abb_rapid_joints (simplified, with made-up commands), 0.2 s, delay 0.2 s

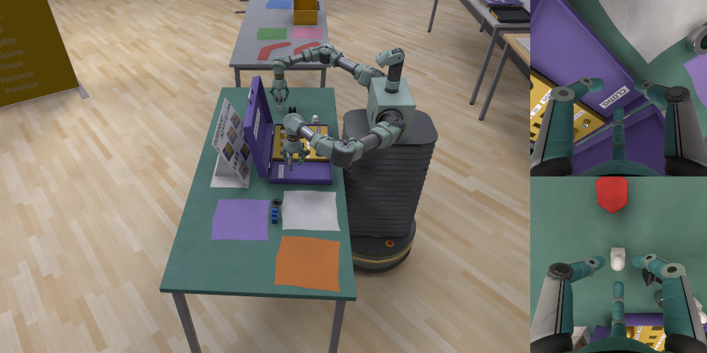R joints 106 45 -116 67 -104 98 18, 584 -400 67, -1 0 -100, -87 50 1, 46, tips 0 -31 146, 27 15 147, -27 15 147. L joints 104 50 -96 101 -118 114 90, 496 282 121, 0 0 -100, 21 98 0, 50, tips 0 33 147, 28 -17 147, -29 -17 147. Torso joints 253. Base. Camera 485 1786 1354, 7 -75 -66, -100 -7 -4
T_ROB_R: MoveAbsJ [105.6,45.3,-115.5,66.8,-103.9,97.8,18.0], v10, fine, tool0;
T_ROB_R: g_MoveTo 45.6;
T_ROB_R: Set_thumb [0.0,-30.5,146.2];
T_ROB_R: Set_index [27.1,15.0,146.9];
T_ROB_R: Set_middle [-26.8,15.3,146.7];
T_ROB_L: MoveAbsJ [104.0,50.1,-95.5,100.5,-118.0,113.9,90.4], v10, fine, tool0;
T_ROB_L: g_MoveTo 50.1;
T_ROB_L: Set_thumb [0.0,33.2,147.2];
T_ROB_L: Set_index [28.4,-16.6,146.8];
T_ROB_L: Set_middle [-28.6,-16.6,147.0];
Set_torso [253.3];
Set_base [0.0,0.0,0.0];

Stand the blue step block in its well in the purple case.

T_ROB_R: MoveAbsJ [103.6,45.9,-114.8,67.8,-104.2,95.3,20.4], v50, fine, tool0;
T_ROB_R: Set_thumb [0.0,-31.1,146.2];
T_ROB_R: Set_index [27.6,15.1,146.8];
T_ROB_R: Set_middle [-26.9,15.4,146.7];
T_ROB_L: MoveAbsJ [106.2,57.8,-99.6,91.8,-119.6,114.8,77.1], v300, fine, tool0;
T_ROB_L: Set_thumb [0.0,33.3,147.2];
T_ROB_L: Set_index [28.2,-16.5,146.7];
T_ROB_L: Set_middle [-28.2,-16.0,146.9];
Set_base [0.1,-0.1,0.0];
